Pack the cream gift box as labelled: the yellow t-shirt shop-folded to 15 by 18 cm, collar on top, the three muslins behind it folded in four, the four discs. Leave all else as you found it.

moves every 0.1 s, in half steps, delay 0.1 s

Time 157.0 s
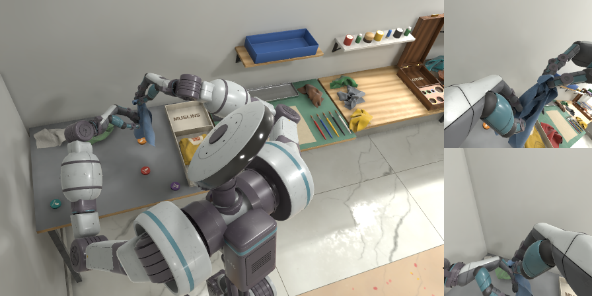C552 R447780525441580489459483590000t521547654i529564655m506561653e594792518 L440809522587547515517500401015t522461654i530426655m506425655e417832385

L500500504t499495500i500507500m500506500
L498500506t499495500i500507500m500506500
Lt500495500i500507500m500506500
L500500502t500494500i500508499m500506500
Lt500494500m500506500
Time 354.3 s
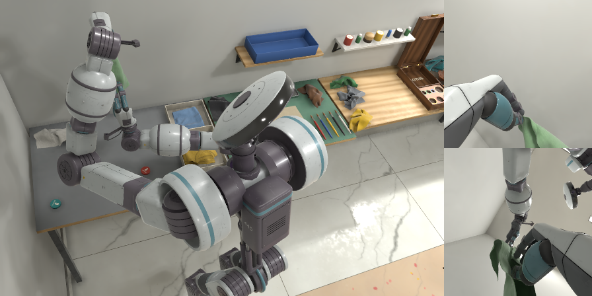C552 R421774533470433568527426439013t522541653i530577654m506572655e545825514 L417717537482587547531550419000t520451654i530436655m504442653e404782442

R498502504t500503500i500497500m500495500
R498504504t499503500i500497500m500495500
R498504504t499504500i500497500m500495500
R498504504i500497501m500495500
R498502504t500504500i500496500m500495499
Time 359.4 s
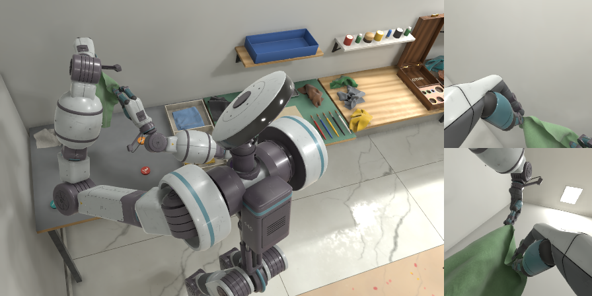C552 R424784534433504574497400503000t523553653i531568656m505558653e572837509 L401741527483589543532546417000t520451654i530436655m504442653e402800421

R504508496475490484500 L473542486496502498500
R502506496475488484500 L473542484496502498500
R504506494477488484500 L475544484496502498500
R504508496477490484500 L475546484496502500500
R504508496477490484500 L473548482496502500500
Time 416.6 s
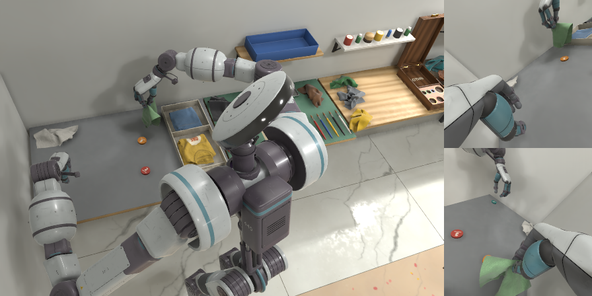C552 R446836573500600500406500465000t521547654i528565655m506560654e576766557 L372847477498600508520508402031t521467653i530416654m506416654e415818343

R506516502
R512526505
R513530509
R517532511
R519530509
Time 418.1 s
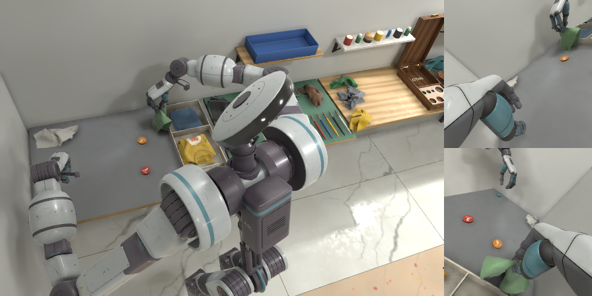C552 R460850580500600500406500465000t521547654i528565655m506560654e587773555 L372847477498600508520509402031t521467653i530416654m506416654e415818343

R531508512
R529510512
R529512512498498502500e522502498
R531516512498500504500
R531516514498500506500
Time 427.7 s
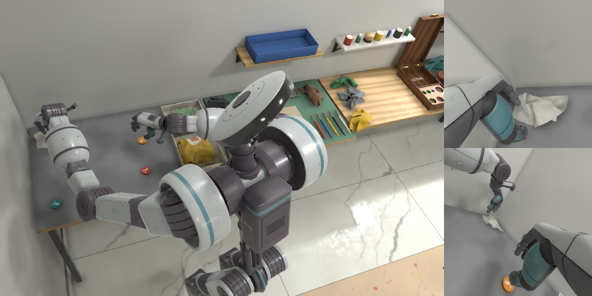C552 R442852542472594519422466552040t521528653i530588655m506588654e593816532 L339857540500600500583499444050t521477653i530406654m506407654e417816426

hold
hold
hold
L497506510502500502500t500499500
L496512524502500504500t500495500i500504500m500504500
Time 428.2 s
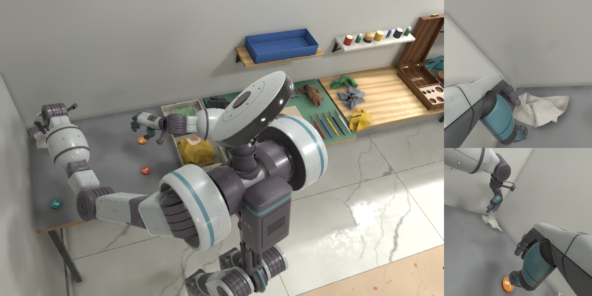C552 R442852542472594519422466552040t521528653i530588655m506588654e593816532 L339857541500600500583500445050t521477653i530406654m506407654e417816426

L495520538504500506500
R500500500 L495524546505500508500i500504500m500504500
L495526542505500508500i500501500m500500501
L496526534505500508500t500493499i500504500m500502500
L499526520506500506500t500500501i500501500m500501500
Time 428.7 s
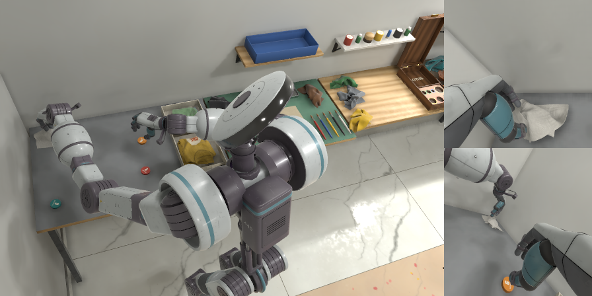C552 R442852542472594519422466552040t521528653i530588655m506588654e593816532 L337864551494600504583507445037t521469653i530412654m506411654e420814434

L501528510506500506500t500497500i500502500m500502500
L500528502t500503500i500499500m500500501
L500528500t500502500m500499500
L500528498m500500499
L500530500m500500499
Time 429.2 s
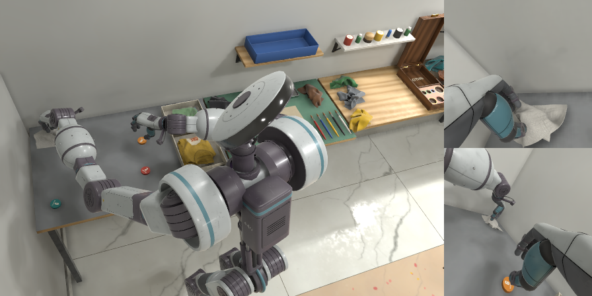C552 R442852542472594519422466552040t521528653i530588655m506588654e593816532 L337870552491599506583510445040t521471653i530412654m506412654e422815434

L500526500
L500516500
hold
L502504500
hold
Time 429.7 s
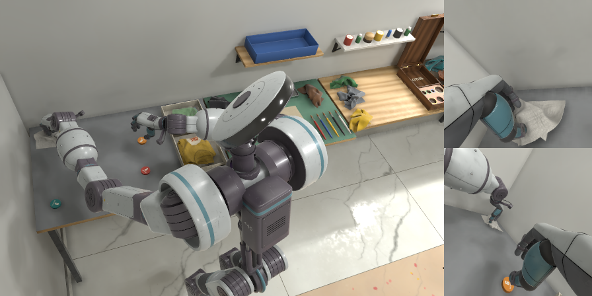C552 R442852542472594519422466552040t521528653i530588655m506588654e593816532 L337874552491599506583510445040t521472653i530412654m506412654e422816435

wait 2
L506500494500502500500
L515500487498504500500
L526502478498506498500
L534498474500508498500
L536500471500510498500
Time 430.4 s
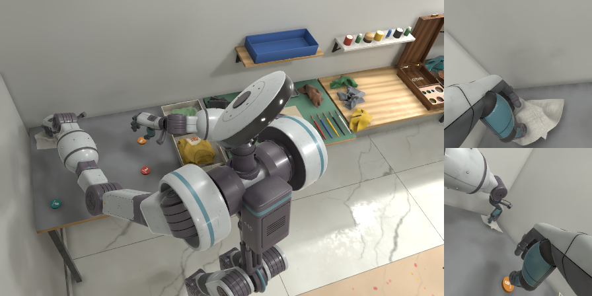C552 R442852542472594519421466552040t521528653i530588655m506588654e593816532 L341874549492600505581510442040t521472653i530412654m506412654e423820429

L538500473498510498500
L538500475498510498500
L540502475498510498500
L538502473498510498500
L538498475498510498500
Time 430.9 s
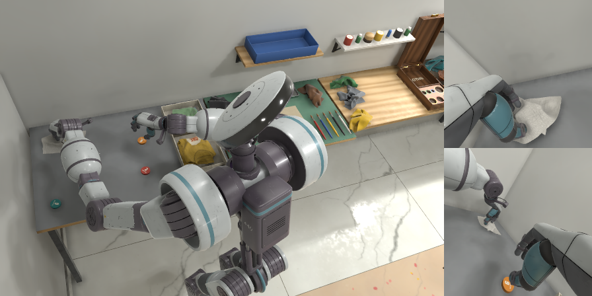C552 R442852542472594519421466552040t521528653i530588655m506588654e593816532 L351874542493600505576509435040t521472653i530412654m506412654e425827417

L540500477498510496500
L540500477498512496500e497512460
L540500477498512498500
L540500477498514498500
L542502479498514498500
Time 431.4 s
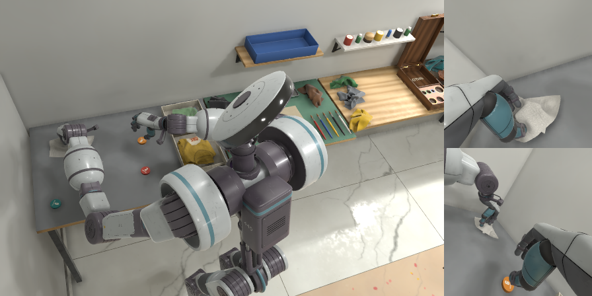C552 R442852542472594519421466552040t521528653i530588655m506588654e593816532 L361874536495600504569507428040t521472653i530412654m506412654e425831407

L540500477500514498500
L542500479500514498500
L542500479498514498500
L542500481498514498500
L542502481498514498500
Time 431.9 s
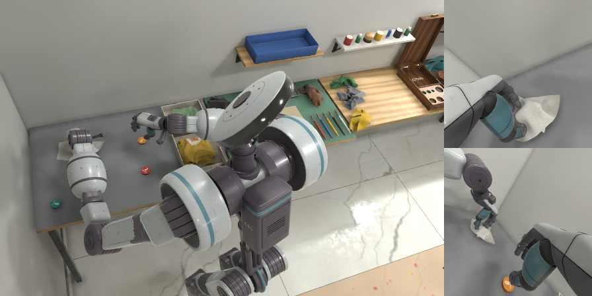C552 R442852542472594519422466552040t521528653i530588655m506588654e593816532 L371874531496600504560506420040t521472653i530412654m506412654e426834398

L543502481498514498500
L543498481500514498500
L543500481500514498500
L543500481498514498500
L545502483498514498500
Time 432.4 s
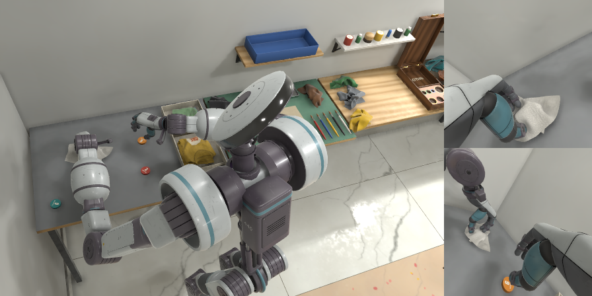C552 R442852542472594519421466552040t521528653i530588655m506588654e593816532 L382874526497600504550505414040t521472653i530412654m506412654e426836390

L543500483498514498500
L543500485498514498500
L543500485498514498500
L537500489500512498500
L527500492500508500500
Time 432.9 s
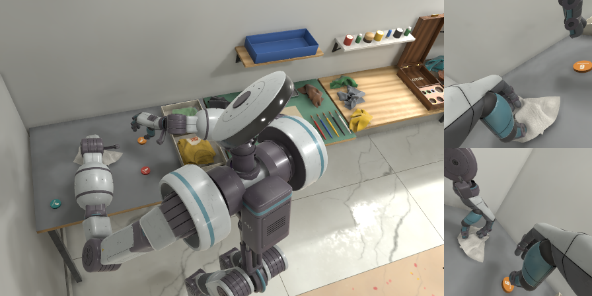C552 R442852542472594519422466552040t521528653i530588655m506588654e593816532 L394874521499600503538504408040t521472653i530412654m506412654e427836384

L514500495500504500500
hold
hold
hold
hold
R494504496498496498500t500502500i500498500 L500484500498502500500t500498500i500502500m500502500
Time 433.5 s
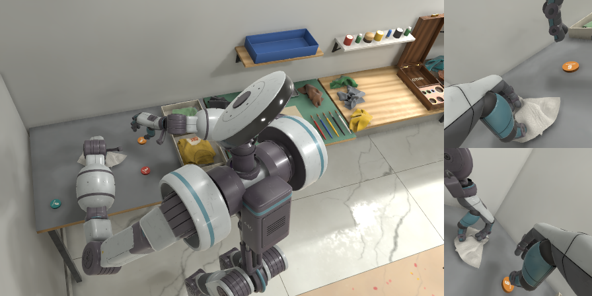C552 R442852542472594519422466552040t521528653i530588655m506588654e593816532 L396874521498600503537504407040t521472653i530412654m506412654e427837383

R489508491496492494500t501506499i500496499m500499499 L498466500498504498500t500496499i500501500m500501500
R481512485495488492500t500502500i500499500m500499500 L496446502496506498500t500499500i500500501
R475516482493486489500m500499500 L494442500496508498500t500499500
R473516480493484487500 L492452499496512498500t501495499i500503499m500501500
R475514482493482485500 L488474497496518498500t500501500i500502499
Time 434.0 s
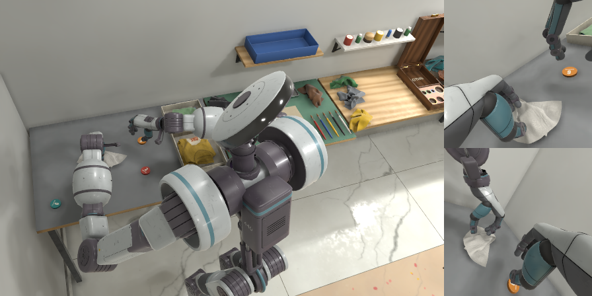C552 R438855538477597512414474545036t521530653i530586655m506587654e587813535 L395863521500600501531501405035t521469653i530413655m506413654e421832385

R477516482495480486500 L482492495498528500500i500501500
R477516484495480488500 L474496494500534500500t500503501
R477516484495480488500 L467500492500536498500
R477514484495480488500e462468519 L457500491500536498500
R479512486497480486500 L449502488500538498500
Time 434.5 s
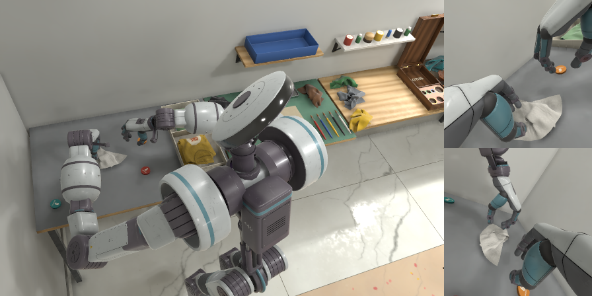C552 R433859534486599506406485531036t521530653i530586655m506587654e578807539 L390862519500600500507500400036t521470653i530414655m506414654e413825385

R481514487495480486500 L443500488500538498500
R481514487495480486500 L437502485500536498500
R481512487495480488500 L435502485502536498500
R485508491497484490500 L441502488502530500500
R488508493496488494500 L457502491500522500500
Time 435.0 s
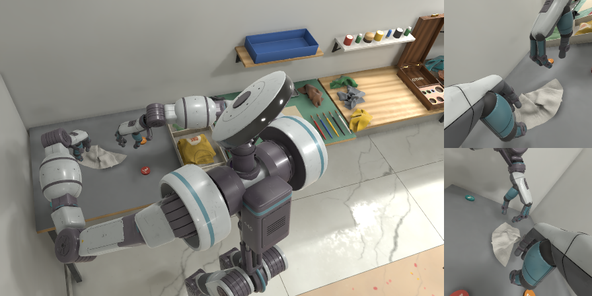C552 R428863530498600501401498514036t521530653i530586655m506587654e568801542 L373862516500600500473500404036t522470653i530414655m506414654e406817388

R494504498498494496500 L476500494
L492498497500504500500
hold
hold
hold
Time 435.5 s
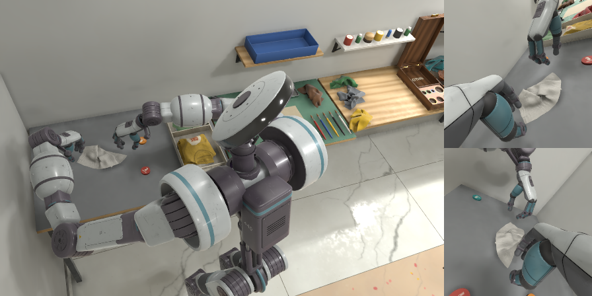C552 R428863530500600500401500511036t521530653i530586655m506587654e567800542 L371862515500600500468500405036t522470653i530414655m506414654e405816390

R492508497500502500500 L502508504498498500500
R484518493 L503516508498496500500
R475528488500504500500 L505526510500492500500
R469534486500506500500 L505532512500490500500
R473536486500508500500 L507534511500488500500
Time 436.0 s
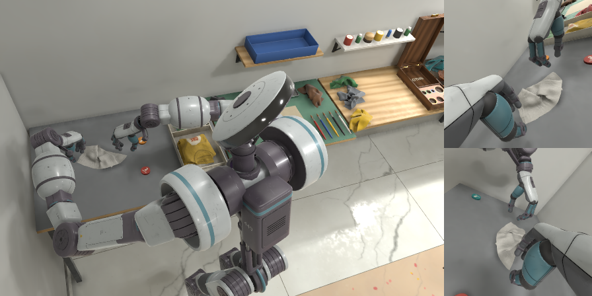C552 R424867528500600500401500513036t521530653i530586655m506587654e562803540 L371866516500600500472500404036t522470653i530414655m506414654e407817391

R479536488500508500500 L505532510500490502500
R488532497 L504530504502492502500
R494532498e493510491 L502530502
R500530500e498508494 L500530498500498500500
R502528500e500508494 L500528500
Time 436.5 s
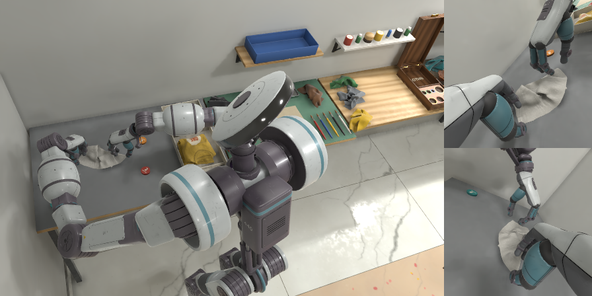C552 R421876526501600499402501517036t521530653i530586655m506587654e559807536 L372874518500600500478500403036t522470653i530414655m506414654e410820391

R500520500e500508494 L500522500
R500514502e500506496 L500516500
R500508500500502500500e500504498
hold
hold
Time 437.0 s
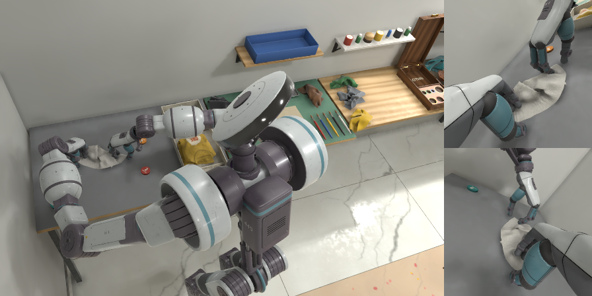C552 R421879526500600499402500518036t521530653i530586655m506587654e558808535 L372877518500600500478500402036t522470653i530414655m506414654e410821392

hold
R498506502t500503500i500496500m500497500 L500504502t500496500i500503500m500502501
R496506502t500504500i500495500m500496500 L502504504t500494500i500505500m500504501
R496506502t500505500i500494500m500496500 L502504506m500505500
R494506502t500505500i500494500m500496500 Lt500495500i500505500m500505500
R494506502t500505500i500494500m500496500 L500504506t500495500i500505500m500505500
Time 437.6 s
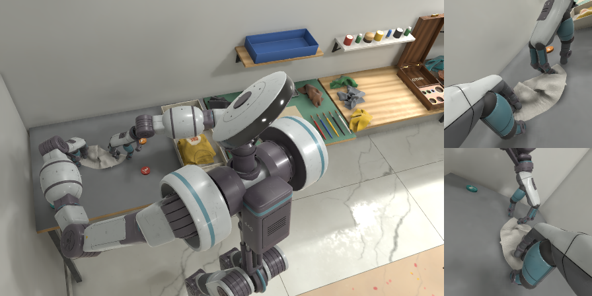C552 R420879526501600499402501518029t521532653i530581655m506583654e558808535 L372877519500600500478500402027t522465653i529419655m506418654e410821393

R494506502t500506500i500494500m500496501 L500504506t500495500i500505500m500505500
R494506502t501506500i500494500m500496501 L500506506t500495500i500505500m500505500
R494506502t501507500i500494500m500495500 L500506506t500495500i500505500m500505500
R494506502t500507499i500494499m500494499 L502506506t499494500i500505500m500505500
R494506502t500508499i500494499m500494499 L502506506t499494499i500505500m500505500
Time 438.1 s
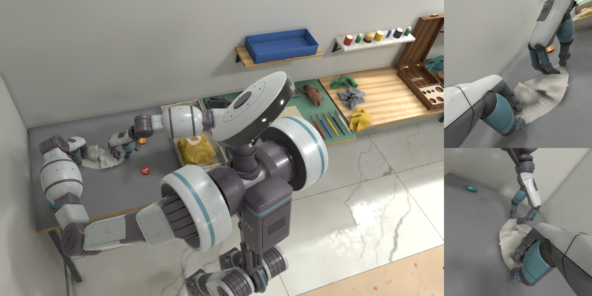C552 R419879526501600499402501518016t521537654i530572655m506576655e556807535 L372877520500600500478500402013t522459654i529427655m506426655e410821394

R494506502t500508499i500495500m500495500 L502506506t500493499i500506500m500505500
R494506504i500496500m500496500 L502506506t500493499i500506500m500505500
R494506504t501506500i500495500m500496500 L502506504i500506500m500505500
R494506504t500505500i500495500m500495500 L500506504t500496500i500506500m500505500
Rt500506499i500495499m500495500 Lt500496500i500505499m500505500
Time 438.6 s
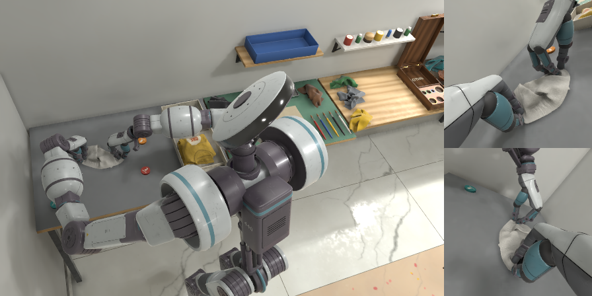C552 R418879527501600499402501518001t521544654i530564655m506568654e555807535 L373877521500600500478500402000t521452653i529435655m506434655e411821395

Rt500507499i500497499m500495500 Lt500495500m500505500
Rt500507500m500495500 L500506500t500493499
Lt501492498i500505499m500502499
Rt500508499 Lt502480493i499513495m500505497
Rt501510497i500495499m500498499 Lt504469487i499521491m501509495
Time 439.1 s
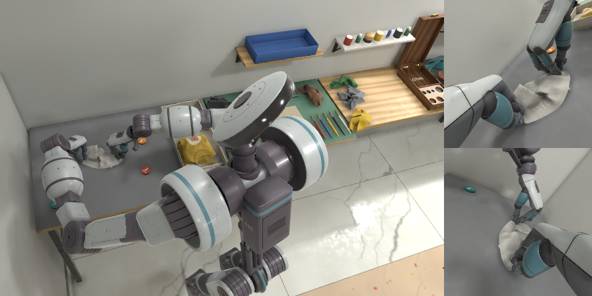C552 R417879527501600499402501518000t521548655i530563655m506561655e555807535 L373877521500600500478500402000t521451654i530437655m506440654e411821395

Rt503522492i499487495m500494497 Lt504466485i499524489m501509495
Rt504532486i498480491m501490494 Lt505468485
Rt505533485i498478490m501489494
hold
Rm501492496
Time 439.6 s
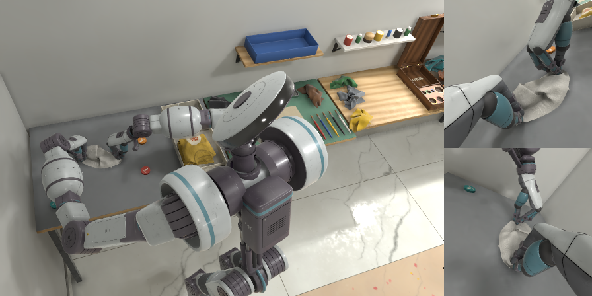C552 R417879527501600499402501518000t520553653i531562655m505557653e555808535 L373878521500600500478500402000t520448653i529438655m506442653e411821395

Rt505531486
hold
R500500502 L500500500
R500496502 L498496500
R500486502 L498488500
R502478502 L498478500
R502472502 L498474498
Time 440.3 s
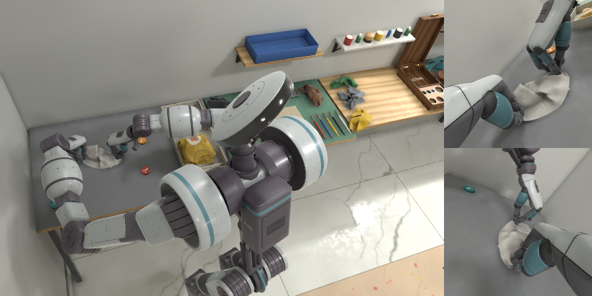C552 R417877527500600500402501518000t520553653i531562655m506558653e555807535 L373876521500600500478500402000t520448653i529438655m506442653e410821395

R504474502 L498476498
R502474502 L498478500
R502476502 L498476500
R500474502t501499500i499500500m500505501 L498476500t501500500i501498500m500493502
R500474502i499502500m500507501 L498476500
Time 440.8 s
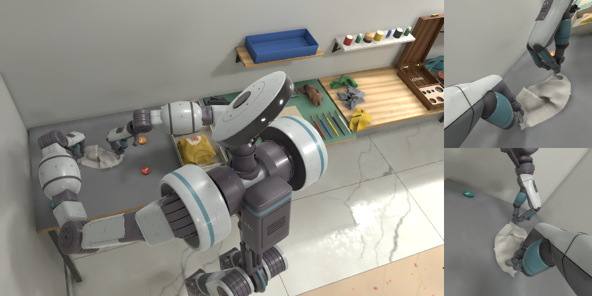C552 R418870528500600500402501518000t521553653i531563655m506559653e556804537 L372869521500600500478500402000t521448653i530436655m506441653e408819394

R500472502t501499500 L498476500m500495501
R502474502e501484510 L498476498t501494498i499505498m500500499
R502478502t502503499i500501499m499500500e501484510 L498480498t501492498i499506498
R502486502t502505499m500499500 L500486498t501495498i500504498
R500492502t502504499 L500492500t501499499i500502499m500500501
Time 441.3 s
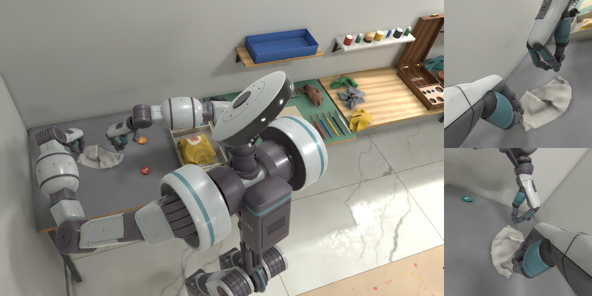C552 R418864528500600500402500518000t519549654i530561654m506564654e557801539 L372864521500600500478500402000t520448653i530435655m506437654e407817394

Rt502503499i501503500 L500498500
Rt502502499i501504500m500501500 Lt501498499m500501500
Lt501497499i500503499
Rt502503499i500504500m499500500 Lm500500499
Rt502504499i500503500m500499500
Ri500503500
hold
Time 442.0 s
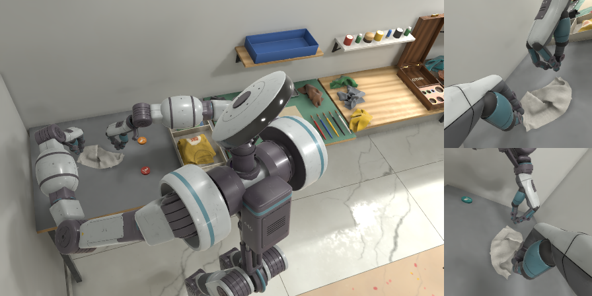C552 R418864529500600499402501518000t519549653i531561654m506564654e556801539 L372863521500600500478500402000t521449652i531435655m506436654e407817394

hold
Li500502499
Ri501504500
Ri501504500
Rt501503499i501504500
Ri500504500
Ri500504500
Ri500504500
Ri501504500
Ri501504500
Ri501504500
Ri500504500
Ri500504500
Ri500504500
Ri501504500
Ri501504500
Ri501504500
Ri500504500
Ri500504500
Ri500504500
Ri501504500
Ri501504500
Ri501504500
Ri501504500
Rt501503499i500504500
Ri500504500
Ri500504500
Ri501504500
Ri501504500
Ri501504500
Ri500504500
Ri500504500
Ri500504500
Ri501504500
Ri501504500
Ri501504500
Ri500504500
Ri500504500
Ri500504500
Rt501503499i501504500
Ri501504500
Ri501504500
Ri501504500
Ri500504500
Ri500504500
Ri500504500
Ri501504500
Ri501504500
Ri501504500
Ri500504500
Ri500504500 Lt500498499
Ri500504500
Ri501504500
Ri501504500
Rt501503499i501504500
Ri501504500
Ri500504500
Ri500504500
Ri500504500
Ri501504500
Ri501504500
Ri501504500
Ri500504500
Ri500504500
Ri500504500
Ri501504500
Ri501504500
Ri501504500
Ri501504500
Ri500504500
Ri500504500
Ri501504500
R502500500500498500500t501498499i501507500m500504500 L502500500500506500500t501502501i500497501m500496501
R502500500500494500500t501489500i501512500m500513500 L504500500500514500500t501513501i500486501m500487501
R504498500500490500500t501481500i501518500m500517500 L506500500500524500500t501521501i501480501m500482500
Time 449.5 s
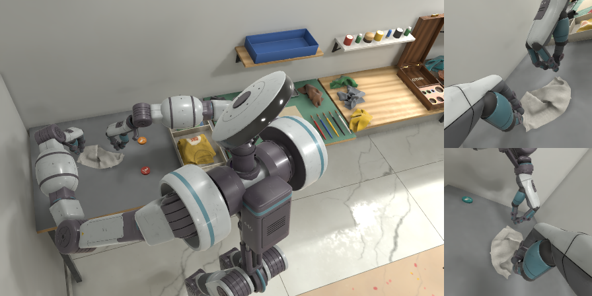C552 R418864529500600499401501517001t519546652i532566654m506569654e557801540 L372863521500600500474500403001t521452653i531430655m506431654e407817395

R504496500500488500500i500519501m500515501 L508502501500532500500t500519500i500482500
R506498500500486500500t501491500m500509500 L510502501500536500500t500511500i499491499m500489500
R504498500500486500500i499506500 L510504501500536498500t500503500
R506498500500486500500t501500501m500501500 L508506501500536498500
R504496500500486500500i499500499 L508506503500536498500
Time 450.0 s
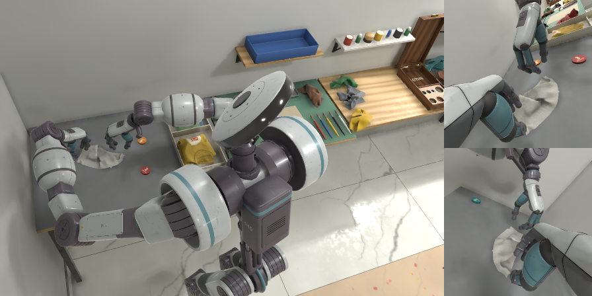C552 R419863529500600500400500504034t521530653i531585655m506584655e558798541 L374864521500600500444500417036t521470653i530414655m506414654e406814401

R506498502500486500500 L508508501500536500500
R506498502500486500500i499499500 L508506501500536500500
R506498502500488500500t500501500 L506508500498536500500
R506498500500488500500t501501500 L506508502498536500500
R506498502500486500500 L504510500498536500500
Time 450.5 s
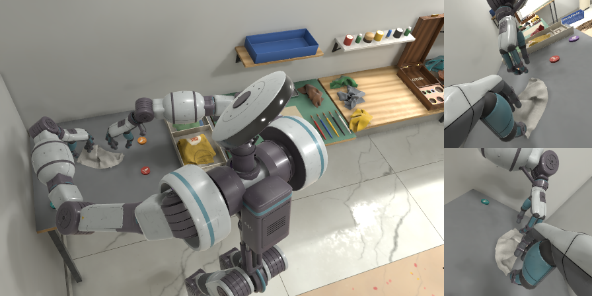C552 R421862529500600500400500492032t521531653i530584655m506584655e559797542 L376866521500600500421500439036t521470653i530414655m506414654e405810410

R508500503500486500500 L504512500500536500500
R508500501498486500500 L504510500500536500500
R508500501498486500500 L504512500498534500500
R506498502500486500500e502488506 L500512500498528500500
R506498502500486500500 L500516500500522500500
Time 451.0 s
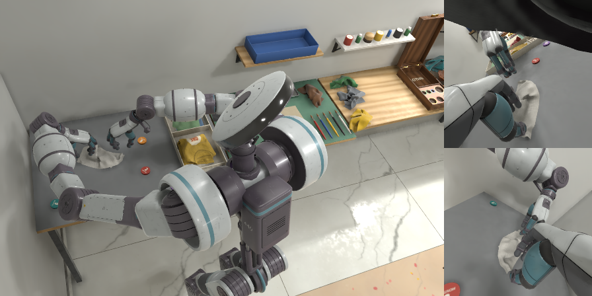C552 R422862529500600500402500481032t521532653i530584655m506584655e559795544 L377869521500600500408500462036t521470653i530414655m506414654e406806421

R506500500500486500500 L500520500500512500500
R508502501500484500500 L500524500
R508500501500484500500 L500528500
R508498503500484500500 L500530500
R506500500500486500500 L500528500
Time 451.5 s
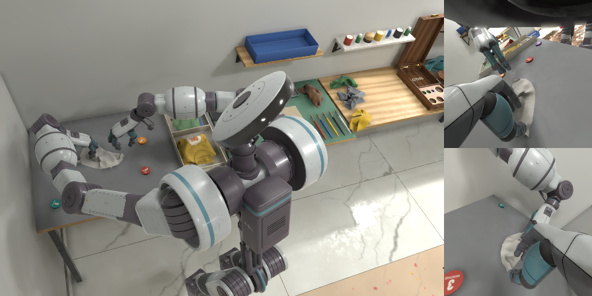C552 R424862530500600500406500467032t521532653i530584655m506584655e560794544 L377876521500600500406500467036t521470653i530414655m506414654e408805424

R506502500500490500500 L500522500
R504500500498494500500
L500504500
hold
hold
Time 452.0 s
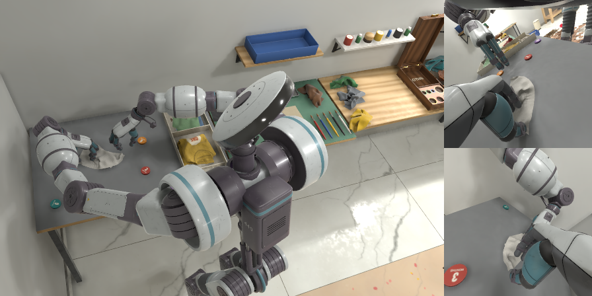C552 R425862530500600499407500463032t521532653i530584655m506584655e560794544 L377878521500600500406500467036t521470653i530414655m506414654e408806425

Lt500501500
L502504500t500496500i500503500m500503500
L504504500t500494500i500505500m500505500
L504504502i500505500
L504504502t500495500i500505500m500505500
L506504502t500496500i500505500m500505500
L506504500t500496500i500505500m500505500
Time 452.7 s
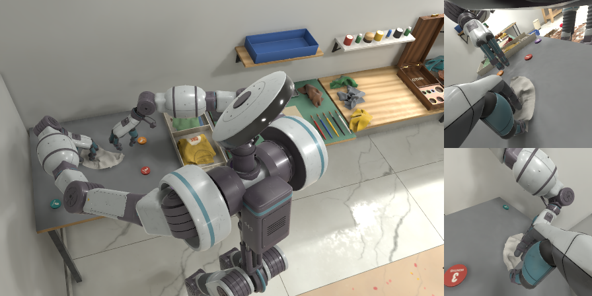C552 R425862530500600499407500463032t521532653i530584655m506584655e560794544 L378878522500600500406500467022t521464653i530421655m506421654e408806425

L506504500t500495500i500505500m500505500
L506504500t500495500i500505500m500505500
L506504502t500495500i500505500m500505500
L506504502t500495500i500506500m500505500
Lt500495500i500506500m500505500
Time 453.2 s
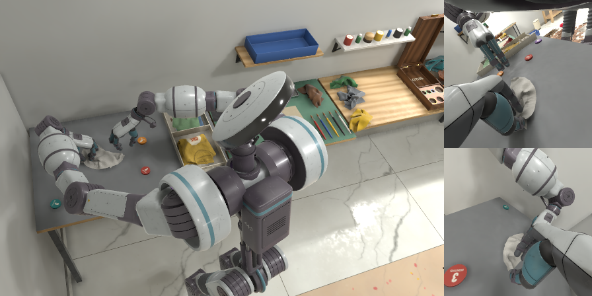C552 R425862530500600499407500463032t521532653i530584655m506584655e560794544 L379878522500600500406500467006t521456653i530430655m506430654e409807425

L506506500t500495500i500506500m500505500
Lt500495500i500506500m500505500
L504506500t500494500i500506500m500505500
Lt500494500i500506499m500505500
Lt501493500m500505500
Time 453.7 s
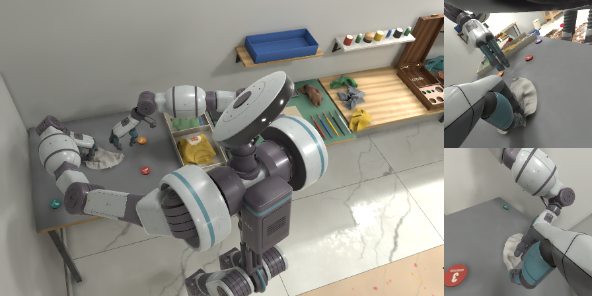C552 R425862530500600499407500463032t521532653i530584655m506584655e560794544 L379877522500600500406500467000t521451654i530438655m506437655e409807425

Lt501492498i500506498m500502499
Lt502479492i499512495m501506496
Lt504468486i498520491m501510494
Lt505466485i498522490m501510495
hold
hold
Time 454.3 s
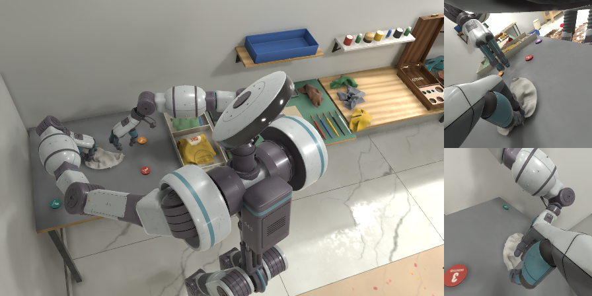C552 R425862530500600499407500463032t521532653i530584655m506584655e560794544 L380878522500600500406500467000t520447653i530438655m506440653e409807425

L500498500500496500500e494496494
L496492498500492500500e491498485
L492482497500486500500e490500477
L490476495500484500500e490506473
L490472497500482500500e490506471
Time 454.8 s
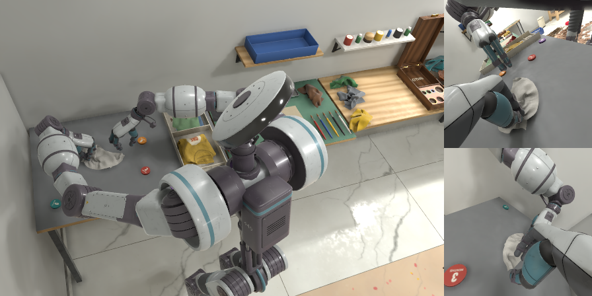C552 R425862530500600499407500463032t521532653i530584655m506584655e560794544 L378875522500600500409500459000t520447653i530438655m506440654e407807421

R500500500 L490476495500480500500e490506469
L492482495500476500500
L494484498500474500500
L494488498500472500500t502501500i500497500m499495501
L492488497502468500500
